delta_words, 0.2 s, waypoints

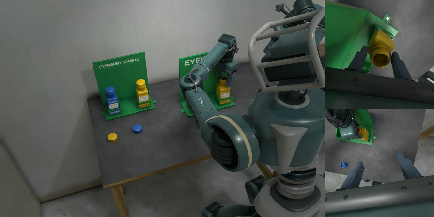R 417 647 1084, -26 91 33, 78 1 62, 73. L 242 861 1149, 0 100 -1, 59 -1 -81, 52. Base. Camera 997, -4 66 75, 100 6 0

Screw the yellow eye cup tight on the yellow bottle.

R right 0 L right 0 cw 3 B500500500
